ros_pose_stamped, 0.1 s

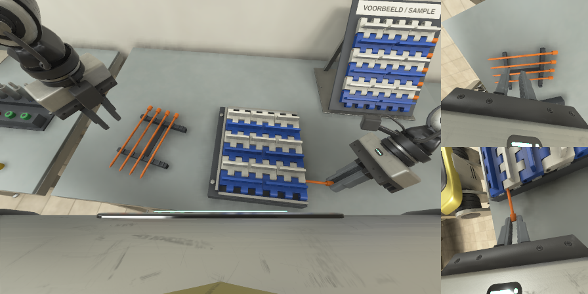R 206 -268 40, -27 53 -80, 92 -10 -38, 11. L 330 251 121, 0 0 -100, 78 -62 0, 21. Base. Head 0 63. Camera 103 0 429, 46 0 -89, 0 -100 0
right_pose: {position: {x: 0.2063, y: -0.2684, z: 0.0396}, orientation: {x: -0.739, y: -0.595, z: -0.066, w: 0.309}}
right_gripper: {position: 0.0108}
left_pose: {position: {x: 0.3302, y: 0.2508, z: 0.1215}, orientation: {x: -0.900, y: -0.436, z: 0.000, w: 0.002}}
left_gripper: {position: 0.0208}
base: {forward: 0.0000, left: 0.0000, turn_left: 0.000}
head: {pan: 0.000, tilt: 1.098}

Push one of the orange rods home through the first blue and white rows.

right_pose: {position: {x: 0.2093, y: -0.2385, z: 0.0396}, orientation: {x: -0.739, y: -0.595, z: -0.068, w: 0.309}}
right_gripper: {position: 0.0079}
left_pose: {position: {x: 0.3305, y: 0.2506, z: 0.1215}, orientation: {x: -0.900, y: -0.436, z: 0.000, w: 0.002}}
head: {pan: 0.001, tilt: 1.096}
